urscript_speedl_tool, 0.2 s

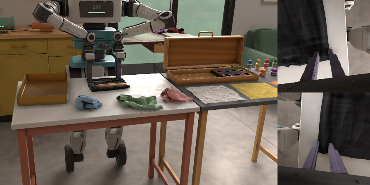R -280 605 1852, 0 100 0, 28 0 -96, 27. L -110 605 1906, 0 100 0, -28 0 96, 27. Base. Camera 618, 1 35 94, 100 -3 0

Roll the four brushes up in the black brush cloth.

speedl(in_tool([0.000, 0.000, 0.000, 0.00, 0.00, 0.00]), a=5) # right
rq_move(207) # right
speedl(in_tool([-0.001, 0.002, 0.005, 0.00, 0.00, 0.00]), a=5) # left
rq_move(207) # left
set_base([0.000, 0.000, 0.00])
